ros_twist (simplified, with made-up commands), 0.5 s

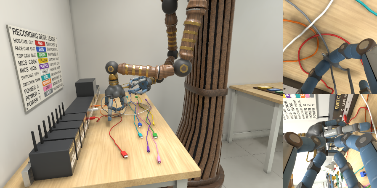R 438 -3 175, 85 50 -16, -46 56 -69, 31, tips 0 -26 179, 25 0 179, 0 25 179, -25 0 179. L 549 116 62, -3 -9 -100, -93 38 0, 5, tips 0 12 163, 115 0 177, 0 -13 162, -116 0 176. Base. Camera 535 1170 436, -14 -96 -25, -99 15 -3

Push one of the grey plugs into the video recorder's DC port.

right_twist: {linear: {x: 0.000, y: -0.001, z: 0.000}, angular: {x: 0.00, y: 0.00, z: 0.00}}
right_gripper: {position: 0.031}
right_thumb: {thumb_x: 0.000, thumb_y: 0.000, thumb_z: 0.000}
right_index: {index_x: 0.000, index_y: 0.000, index_z: 0.000}
right_middle: {middle_x: 0.000, middle_y: 0.000, middle_z: 0.000}
right_ring: {ring_x: 0.000, ring_y: 0.000, ring_z: 0.000}
left_twist: {linear: {x: 0.009, y: 0.006, z: -0.057}, angular: {x: 0.15, y: -0.06, z: -0.24}}
left_gripper: {position: 0.000}
left_thumb: {thumb_x: 0.000, thumb_y: 0.000, thumb_z: 0.000}
left_index: {index_x: 0.000, index_y: 0.000, index_z: 0.000}
left_middle: {middle_x: 0.000, middle_y: 0.000, middle_z: 0.000}
left_ring: {ring_x: 0.000, ring_y: 0.000, ring_z: 0.000}
cmd_vel: {linear: {x: 0.000, y: 0.000}, angular: {z: 0.000}}
